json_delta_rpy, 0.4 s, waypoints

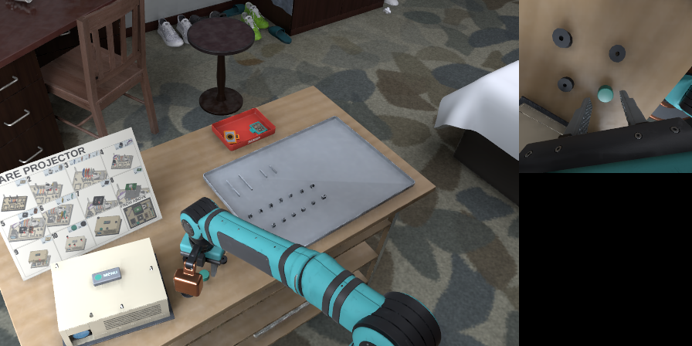R 487 -88 41, 0 0 -100, -95 -31 0, 48. Camera -11 498 1216, 35 -60 -72, -83 -55 6

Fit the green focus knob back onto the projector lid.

{"arm": {"position": {"x": 0.0, "y": 0.0, "z": -20.0}, "rotation": {"roll": 0.0, "pitch": 0.1, "yaw": 9.0}}}
